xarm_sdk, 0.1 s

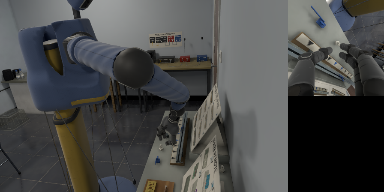R 468 -313 103, -21 39 -89, -43 78 45, 20, tips 0 -22 177, 15 21 178, -15 20 178. Base. Camera 311 -1347 798, 6 93 -37, 99 -10 -10
arm.set_servo_cartesian([468.5, -313.2, 102.6, 153.4, 0.3, -151.3])
arm.set_gripper_position(113)
arm.move_thumb(0.0, -22.2, 176.7)
arm.move_index(15.2, 20.7, 178.3)
arm.move_middle(-15.2, 20.5, 178.3)
base.move(0.0, 0.0, 0.0)

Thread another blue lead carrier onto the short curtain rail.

arm.set_servo_cartesian([433.9, -349.9, 93.3, 153.6, -0.1, -149.8])
arm.set_gripper_position(114)
arm.move_thumb(0.0, -22.4, 176.6)
arm.move_index(15.2, 20.8, 178.3)
arm.move_middle(-15.2, 20.2, 178.4)
base.move(0.1, 0.0, 0.0)
